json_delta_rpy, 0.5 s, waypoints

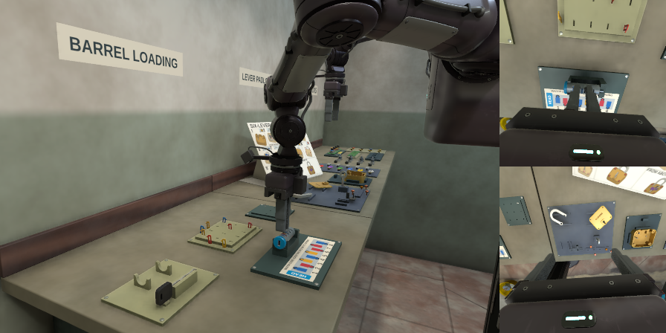R 417 -316 286, 0 0 -100, 0 -100 0, 110. L 402 216 68, 0 0 -100, -2 -100 0, 11. Base. Camera 185 856 325, 42 -89 -19, -90 -43 3

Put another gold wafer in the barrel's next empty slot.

{"right": {"position": {"x": -0.1, "y": 0.3, "z": 0.1}, "rotation": {"roll": 0.0, "pitch": -0.1, "yaw": 0.0}}, "left": {"position": {"x": 12.6, "y": 1.5, "z": 14.0}, "rotation": {"roll": -0.2, "pitch": 0.2, "yaw": 0.0}, "grip": 0.09}, "base": {"forward": 0.1, "left": -0.1, "turn_left": 0.0}}
